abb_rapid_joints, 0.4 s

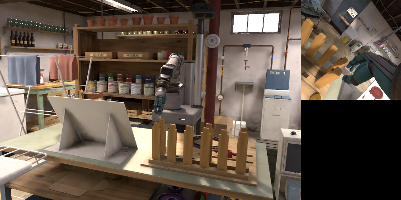R joints -26 44 -21 63 4 29 15, 690 139 218, 17 0 -99, 99 0 17, 22, tips 13 22 105, 20 57 105, 5 57 105. Torso joints 583. Base. Camera 1742 510 461, -92 -36 -17, -37 93 1
MoveAbsJ [-26.4,43.7,-21.1,63.2,3.7,29.3,14.7], vmax, fine, tool0;
g_MoveTo 22.3;
Set_thumb [12.6,21.8,104.6];
Set_index [19.7,56.7,105.2];
Set_middle [5.4,56.8,104.8];
Set_torso [583.2];
Set_base [0.0,0.0,0.0];

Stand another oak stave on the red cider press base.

MoveAbsJ [-27.6,46.9,-21.6,58.9,3.4,30.6,16.9], vmax, fine, tool0;
Set_thumb [12.7,21.7,104.5];
Set_middle [5.3,56.8,104.8];
Set_base [0.0,-0.2,0.0];
